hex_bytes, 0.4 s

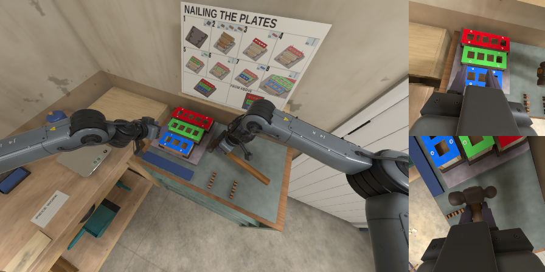R 77 571 294, -24 95 18, 62 1 78, 25. L -193 507 367, 29 71 64, 91 0 -42, 44. Base. Head 8 58. Camera 730, 0 85 53, 100 0 0

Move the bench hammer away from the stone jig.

5B195474A7267EEB75FFF800800800800800800876800800800800800
